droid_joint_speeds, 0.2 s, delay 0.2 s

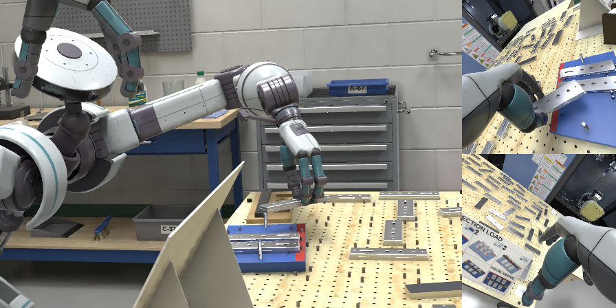R joints 32 116 32 52 112 -93 -22, 561 -810 443, 0 0 -100, 100 0 0, 119, tips 21 -14 152, 30 130 154, 6 130 155. L joints 144 40 -95 110 90 -52 23, 724 -27 102, 5 -7 -100, -62 78 -8, 32, tips 22 -33 152, 34 -86 154, 9 -86 154. Torso joints 272. Camera 944 -1650 521, -22 96 -19, 97 22 -6

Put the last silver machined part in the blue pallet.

[0.00, -0.01, -0.01, 0.02, -0.01, 0.01, 0.01, 0.00, 0.000, 0.000, 0.000, 0.000, 0.000, 0.000, 0.000, 0.000, 0.000, -0.27, -0.04, 0.24, 0.01, 0.49, -0.02, -1.09, 0.85, 0.000, 0.000, 0.000, 0.000, 0.000, 0.000, 0.000, 0.000, 0.000, 0.008]
